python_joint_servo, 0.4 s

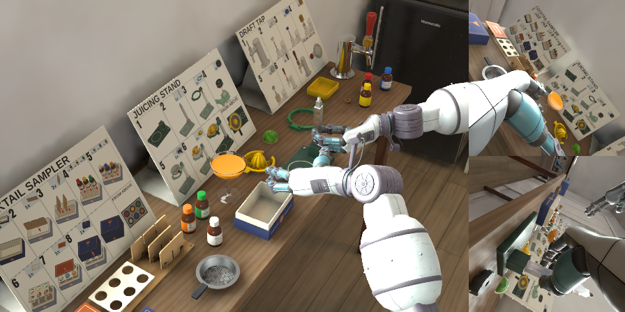R joints 10 56 -25 119 -22 -17 -12, 647 -296 105, 95 -26 -17, 26 96 0, 15, tips 22 40 153, 34 74 154, 9 75 154. L joints 35 35 -35 129 18 -66 124, 642 24 241, 41 -84 -35, -80 -52 31, 119, tips 21 14 152, 30 -130 154, 6 -130 154. Torso joints 554. Base. Camera 423 1129 1163, 26 -74 -63, -95 -33 0
right.servo_j([0.174, 0.986, -0.445, 2.084, -0.393, -0.291, -0.203])
right.gripper.move(0.015)
right.move_thumb(0.022, 0.040, 0.153)
right.move_index(0.034, 0.074, 0.154)
right.move_middle(0.009, 0.075, 0.154)
left.servo_j([0.615, 0.607, -0.612, 2.252, 0.319, -1.160, 2.157])
left.gripper.move(0.119)
left.move_thumb(0.021, 0.014, 0.152)
left.move_index(0.030, -0.130, 0.154)
left.move_middle(0.006, -0.130, 0.154)
torso.move(0.554)
base.move(0.000, 0.000, 0.000)

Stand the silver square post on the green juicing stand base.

right.servo_j([0.164, 0.964, -0.440, 2.065, -0.410, -0.275, -0.206])
right.gripper.move(0.000)
right.move_thumb(0.023, 0.057, 0.148)
right.move_index(0.032, 0.065, 0.152)
right.move_middle(0.008, 0.067, 0.151)
left.servo_j([0.616, 0.607, -0.612, 2.252, 0.319, -1.159, 2.157])
left.move_thumb(0.021, 0.013, 0.152)
